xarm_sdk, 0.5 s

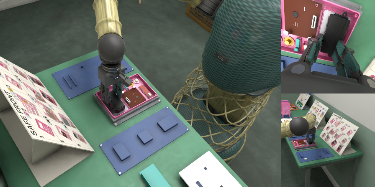R 693 -110 42, 0 0 -100, 100 -3 0, 36. Camera 1017 394 799, -43 -46 -78, -79 60 8
arm.set_servo_cartesian([693.3, -110.1, 42.2, 179.8, 0.0, 88.3])
arm.set_gripper_position(276)

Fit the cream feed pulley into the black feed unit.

arm.set_servo_cartesian([693.6, -109.2, 51.3, 179.7, 0.0, 88.3])
arm.set_gripper_position(302)
